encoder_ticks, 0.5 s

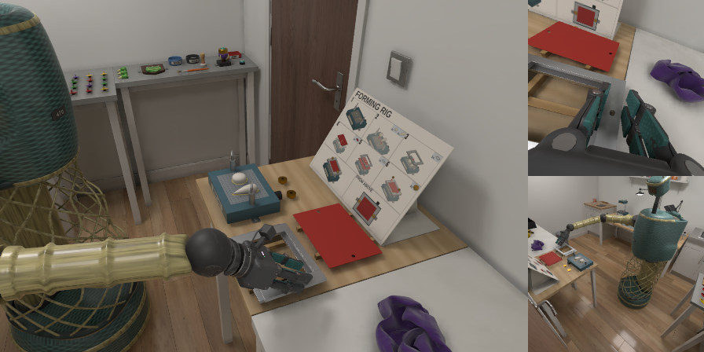R joints 74 54 99 81 94 34 -17, 987 -341 63, 65 46 -61, 58 -81 1, 30. Torso joints 639. Base. Camera 1048 -918 706, -18 81 -55, 98 22 0
2893,2666,3178,2967,3121,2433,1857,30,639,0,0,2048

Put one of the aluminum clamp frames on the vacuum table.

2960,2682,3178,3039,3076,2495,1964,1,639,0,0,2048
